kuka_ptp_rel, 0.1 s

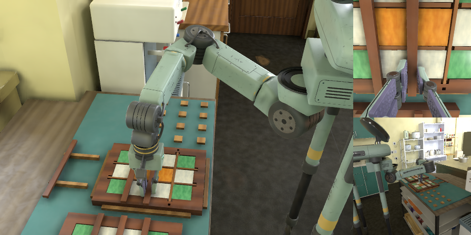R joints 38 104 -88 122 -78 85 -11, 599 164 813, 0 -1 -100, -100 -7 0, 15. Torso joints 583. Base. Camera 401 808 1557, 15 -79 -60, -98 -19 0

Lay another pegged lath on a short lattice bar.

GRIP(30.3)
